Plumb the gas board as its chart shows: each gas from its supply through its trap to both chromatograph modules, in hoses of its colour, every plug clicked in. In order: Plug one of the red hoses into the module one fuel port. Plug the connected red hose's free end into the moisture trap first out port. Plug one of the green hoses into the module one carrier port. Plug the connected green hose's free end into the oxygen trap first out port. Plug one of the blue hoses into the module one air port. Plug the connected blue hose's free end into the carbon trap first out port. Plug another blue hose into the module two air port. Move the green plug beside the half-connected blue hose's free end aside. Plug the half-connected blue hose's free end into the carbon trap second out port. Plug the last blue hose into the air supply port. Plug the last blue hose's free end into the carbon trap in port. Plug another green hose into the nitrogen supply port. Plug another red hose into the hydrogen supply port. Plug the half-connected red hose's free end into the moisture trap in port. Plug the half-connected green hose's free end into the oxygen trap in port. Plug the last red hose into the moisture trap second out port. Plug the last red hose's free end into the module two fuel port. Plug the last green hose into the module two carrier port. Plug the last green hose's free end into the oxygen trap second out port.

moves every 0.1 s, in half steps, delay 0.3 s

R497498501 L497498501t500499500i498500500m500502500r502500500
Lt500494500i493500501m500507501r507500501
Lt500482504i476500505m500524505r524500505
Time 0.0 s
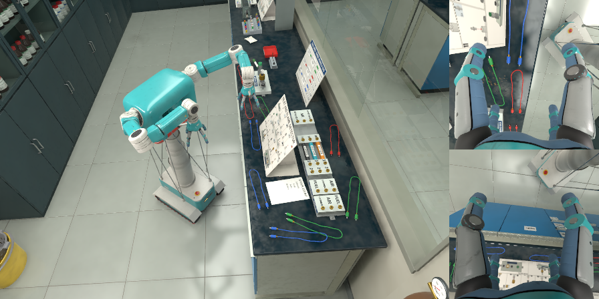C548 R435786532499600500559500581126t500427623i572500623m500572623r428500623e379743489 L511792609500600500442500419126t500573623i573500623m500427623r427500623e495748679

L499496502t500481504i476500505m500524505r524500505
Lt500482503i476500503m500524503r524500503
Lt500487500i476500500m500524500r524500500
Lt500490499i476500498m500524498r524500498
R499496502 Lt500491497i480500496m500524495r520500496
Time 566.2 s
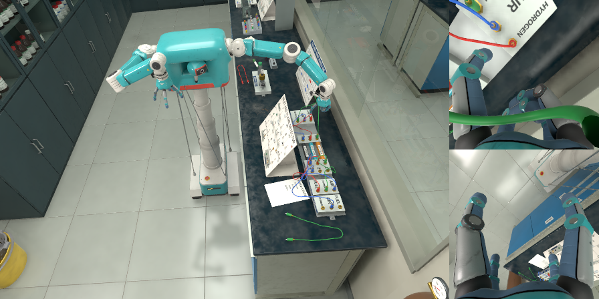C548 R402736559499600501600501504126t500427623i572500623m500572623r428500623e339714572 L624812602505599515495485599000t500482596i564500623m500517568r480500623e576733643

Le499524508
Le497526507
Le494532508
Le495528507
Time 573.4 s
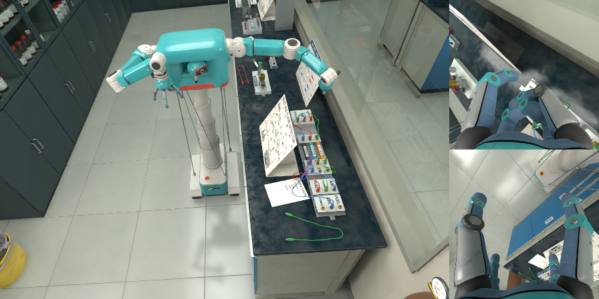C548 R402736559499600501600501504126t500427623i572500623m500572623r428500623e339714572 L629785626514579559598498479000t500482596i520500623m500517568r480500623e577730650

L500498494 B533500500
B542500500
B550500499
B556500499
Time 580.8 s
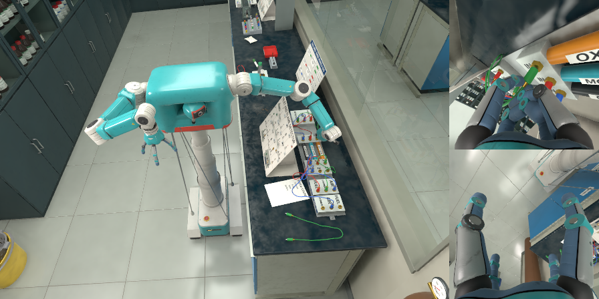C548 R406736464499600501600501504126t500427623i572500623m500572623r428500623e343714477 L615826566490571570510571430000t500482596i508500624m500517568r493500624e578746570

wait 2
L500502500
L500506500
L500508500
L500510500i496500498r502500498
L500514500i494500496r503500497
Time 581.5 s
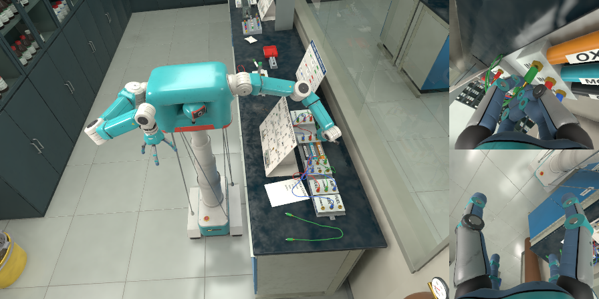C548 R405736464499600501600501504126t500427623i572500623m500572623r428500623e343714477 L615826566490570570510571430000t500483596i508500624m500516568r493500623e578746569

L498516499i491500495r505500496
L498514499i489500494r508500495
L498516499i487500493r511500494
Li486500493r514500494
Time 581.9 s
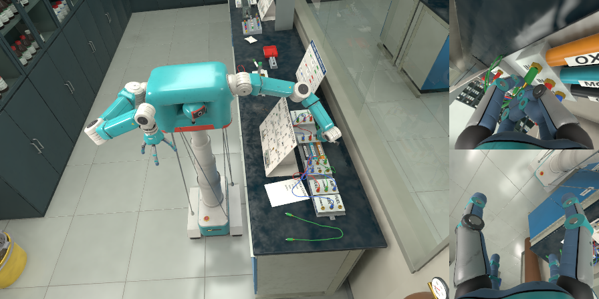C548 R405736464499600501600501504126t500427623i572500623m500572623r428500623e343714477 L615827566490570570510571431000t500482596i507500622m500517568r492500623e578747569

hold
hold
L497510501
L499502502
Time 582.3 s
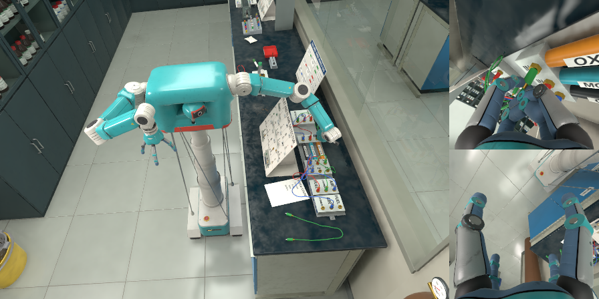C548 R405736464500600501600500504126t500427623i572500623m500572623r428500623e343714477 L615827566490570571511571431000t500482596i507500623m500517568r492500623e578748568

L499498502
L499496502
L499496502
Li497500498r503500498
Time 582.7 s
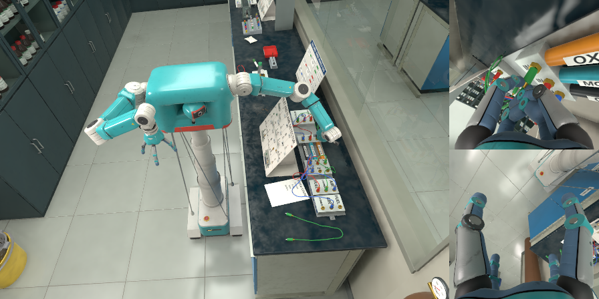C548 R406736464499600501600501504126t500427623i572500623m500572623r428500623e343714477 L615827566490570570510571430000t500483596i508500623m500516568r492500623e578747569

Li494500497r505500497
Li492500495r507500495
Li504500499r495500499
Li510500500r490500500
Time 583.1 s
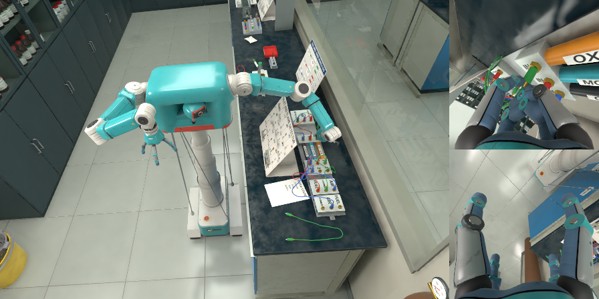C548 R406736464499600501600501504126t500427623i572500623m500572623r428500623e343714477 L615827566490571570510571430000t500482596i508500624m500517568r492500624e578746569

Li510500500r490500500
Li512500500r488500501
Li506500500r494500500
Li503500500r498500500
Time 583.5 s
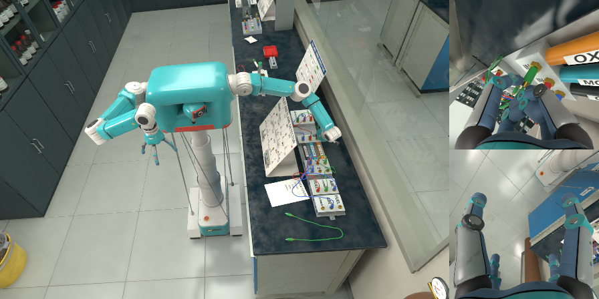C548 R406736464499600501600501504126t500427623i572500623m500572623r428500623e343714477 L615826566490571570510571430000t500482596i515500623m500517568r485500623e578746569

hold
Li499500500
hold
hold
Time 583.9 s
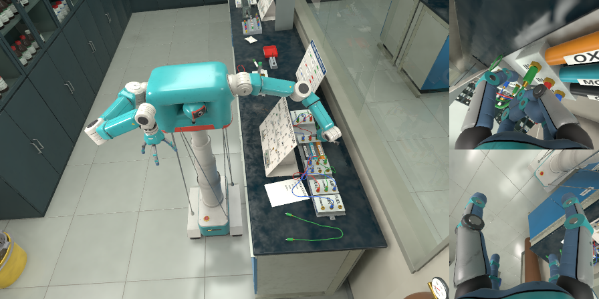C548 R406736464499600501600501504126t500427623i572500623m500572623r428500623e343714477 L615826566490571570510571430000t500483596i520500623m500517568r480500623e578746569

L501478487
L505458472
L507442464496500500500
L503432462490500504500
